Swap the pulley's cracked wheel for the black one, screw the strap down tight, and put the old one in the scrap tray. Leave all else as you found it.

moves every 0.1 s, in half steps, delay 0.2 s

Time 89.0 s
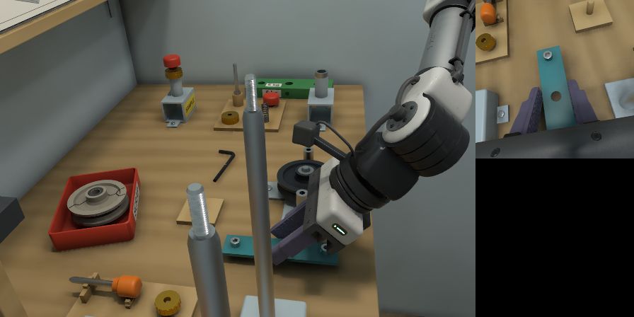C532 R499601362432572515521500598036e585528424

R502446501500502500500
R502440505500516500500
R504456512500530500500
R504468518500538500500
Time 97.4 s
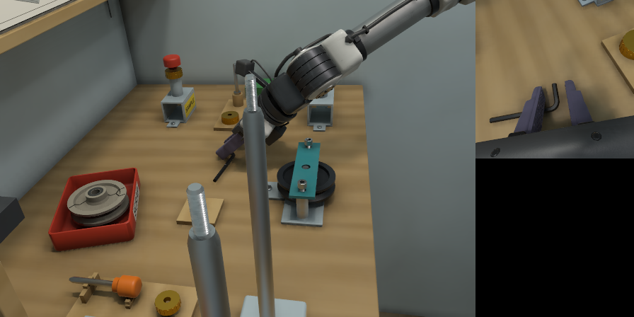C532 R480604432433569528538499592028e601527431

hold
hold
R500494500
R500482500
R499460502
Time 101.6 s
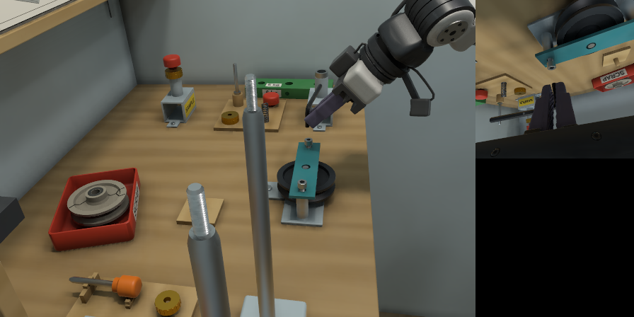C532 R518582410436572526462500407006e633572428

hold
R502506501
R502510501
R502516501
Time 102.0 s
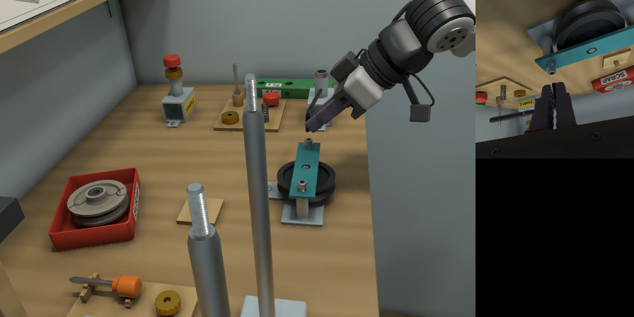C532 R518583410436572526462500407006e634573428

R500516500
hold
R501504498
hold
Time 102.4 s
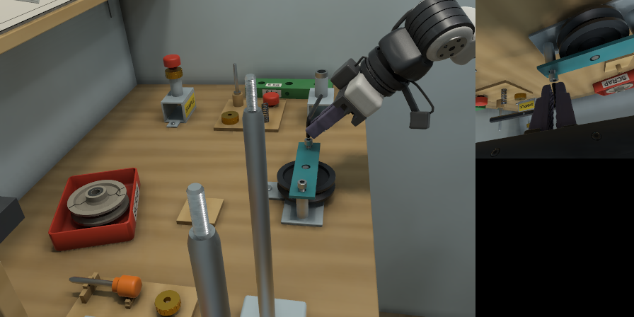C532 R518586410436572526462500407006e635574427

hold
R500502500
R500504500
R499504502500494500500
R497502501500488500500
R500502500500486500500e516490504
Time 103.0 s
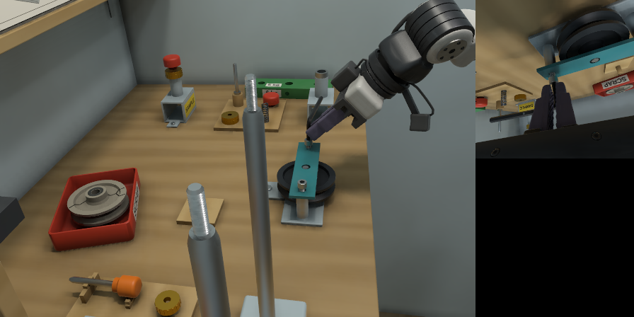C532 R518587410436572526462500407006e635575426

hold
R500502500500504500500
R502502501500518500500
R500502500500524500500
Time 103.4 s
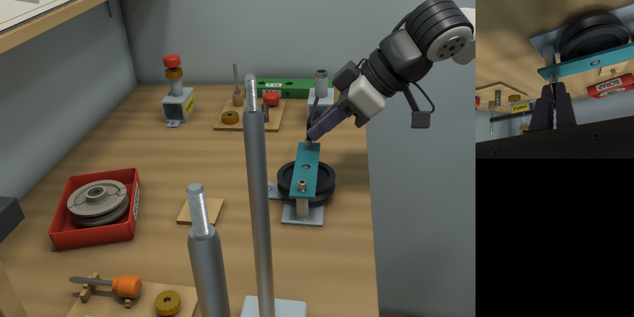C532 R518587410434572521470500405006e638574427

R499504502500524500500
R497502501
R497500501500500500500
R499502502500488500500
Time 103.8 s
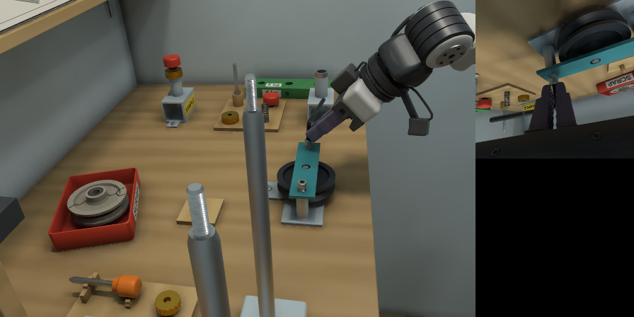C532 R518588410437572530457500410006e634576426

R499502502502482501500
R499502502502486501500
hold
hold
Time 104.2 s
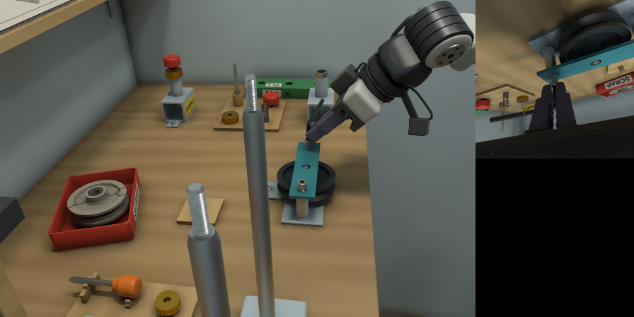C532 R518588410436572527461500408006e635575426

R499502502500502500500
R499504502500504500515
hold
hold
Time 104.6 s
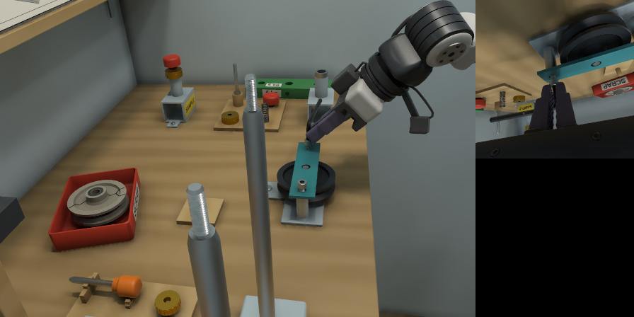C532 R518588410435572526464500407006e636575426

hold
hold
hold
R503498499
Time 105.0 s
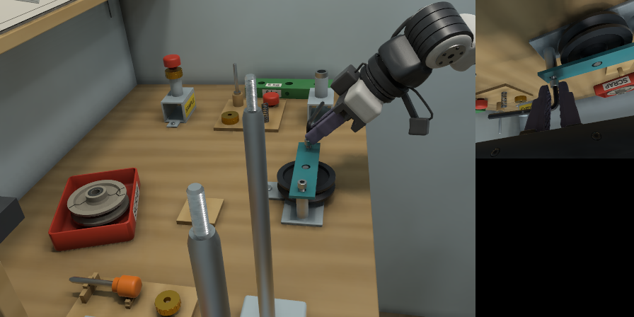C532 R518588410436572527462500407020e636576426

R510490495
R517482494499500497500e506484507
R522476491494500487500
R523474489490500475479
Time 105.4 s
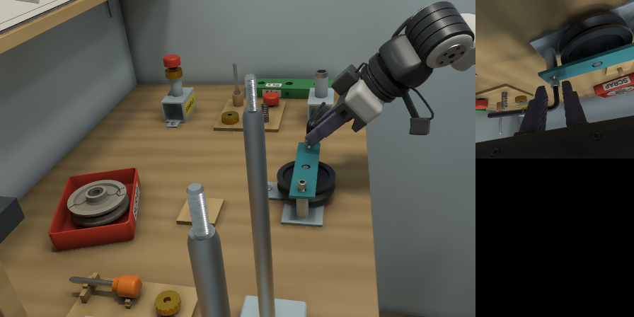C532 R519588410436572526462500407021e636575426

R520486480487500467500
R511500470487500465500
R487510461487500465500
R459512461487500465500e394462503
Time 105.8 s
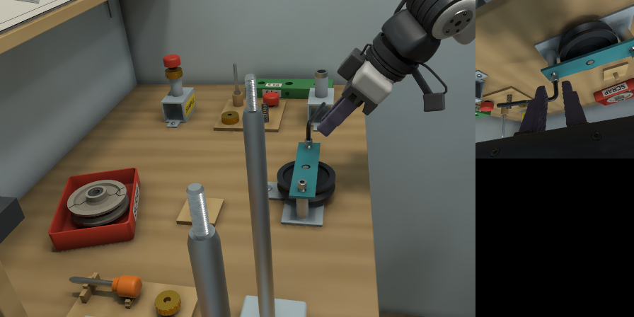C532 R524583408447582522462500407021e632568430

R430510481487500467500e384456496
R419508512487500467500
R432506552487500467500
R457506580487500467500e441458491
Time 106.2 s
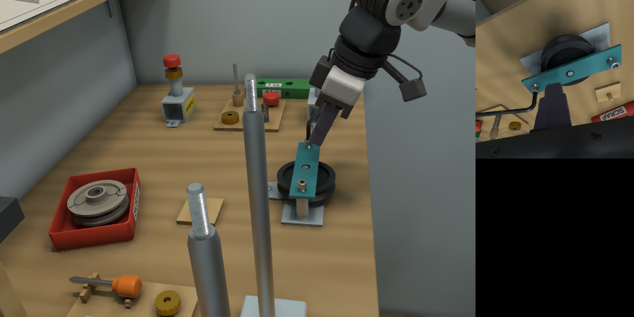C532 R516585401468594513462501407000e612560430

R503502591487500467500e483442506
R542500582488500470500e515434518
R577498550494494481500e558450528
R595498509498488493500e587466530
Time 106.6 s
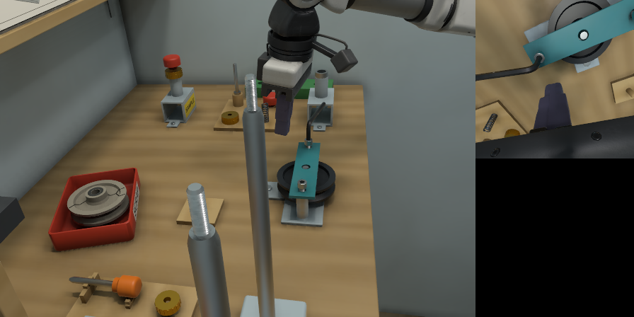C532 R508586414492600503463500407000e599551429

R586500459500484500500e575468523
R559500422500484500500e543484512
R508502405498482499500e484498496
R461502411498484499500e437496485
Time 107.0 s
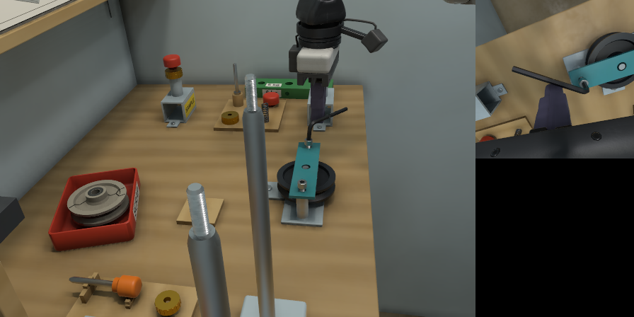C532 R524586417499600500469500405000e612542434

R422504446499484497500
R405502491501484498500
R414498541500484500500
R444500577499484502500
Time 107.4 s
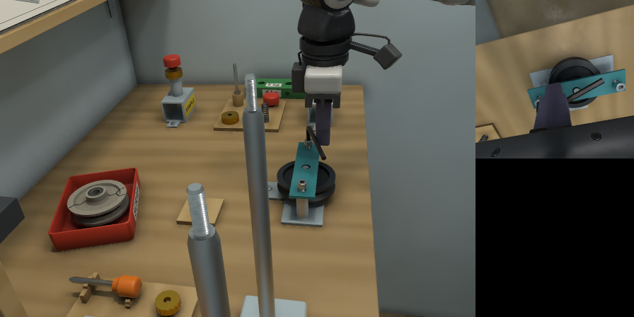C532 R519587401500600500480500402000e603541432

R494500596501484503500e521494508
R539500589501484503500e554492522
R578500554501484503500
R596502512500484500500
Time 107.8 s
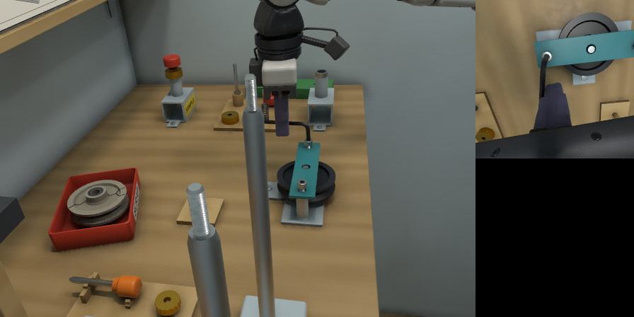C532 R508586413501600500492500400000e596539429

R584498458500482500500
R557500421500482500500e538506508
R508500405500484500500e482500496
R462502413499484497500e437494485
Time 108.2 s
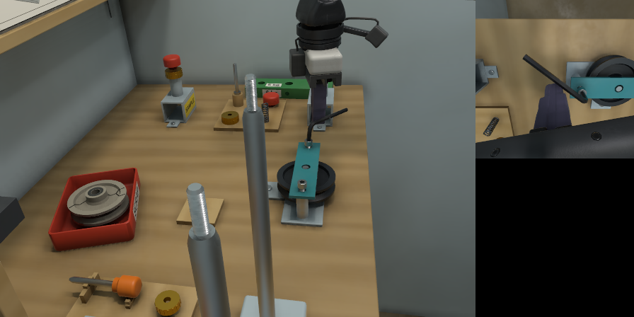C532 R524586417500600500503500400000e612541435

R422502446499484497500
R404502490500484500500
R414500541499484502500
R444500577500484500500
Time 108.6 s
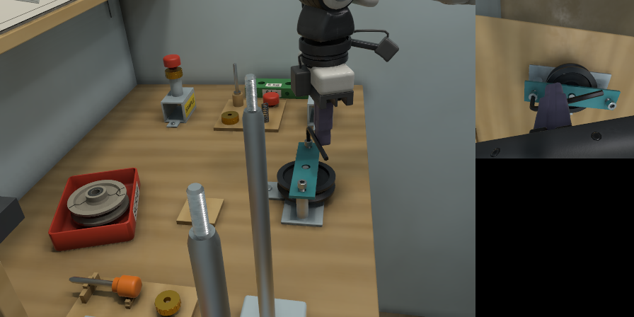C532 R519587401500600500515500401000e603540432

R494500596500484500500e519490507
R539500589501484503500e554492522
R580500555501484503500
R596502510500484500500
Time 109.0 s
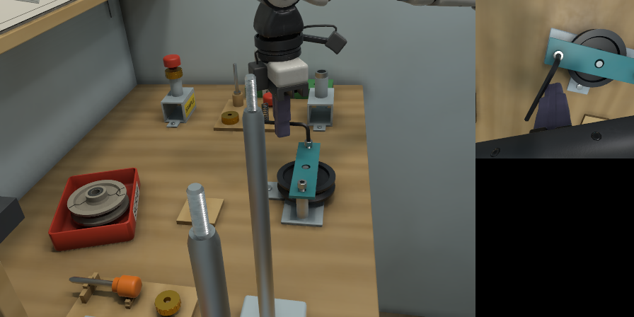C532 R508587413501600499527499404000e596539429

R584498458500484500500
R557500421500484500500e538506508
R506500404500484500500e482500496
R461500411501484498500e435496485
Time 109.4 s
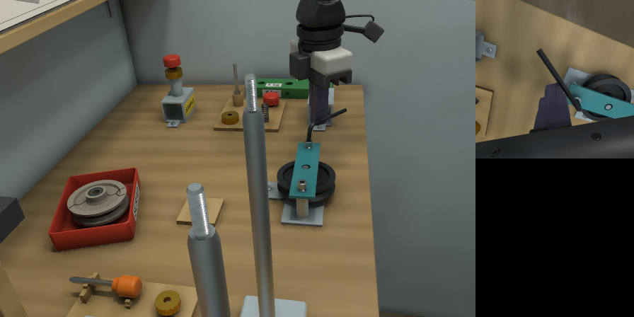C532 R524587418500600500537500407000e613541435

R422502446499484497500e411496476
R405502491498484499500e414492472
R416500542500484500500e442490478
R444500577500482500500e468488488
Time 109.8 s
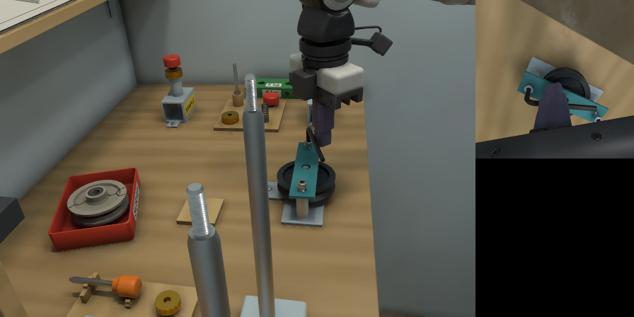C532 R519587401500600500548500412000e603540432

R492500595501484503500e514492507
R539502589501484503500e554498522
R580498555501484503500
R596498510500484500500
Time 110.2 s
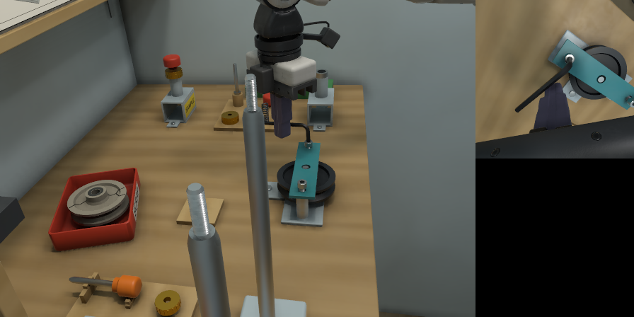C532 R508587413501600500558499419000e596538430

R584500458500484500500
R554502422500484500500
R508502405501484498500e482502496
R469500412499484497500e443492487
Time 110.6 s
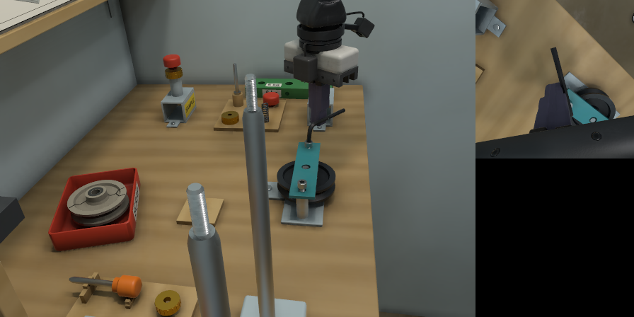C532 R524587417499600500567500426000e613540435

R466500443
R485502477
hold
hold
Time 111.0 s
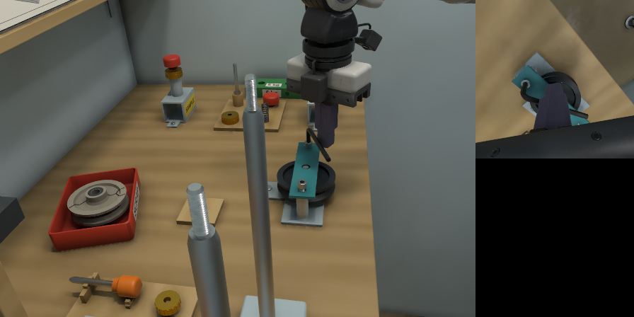C532 R522587401500600500574500433000e606540433

hold
hold
hold
hold
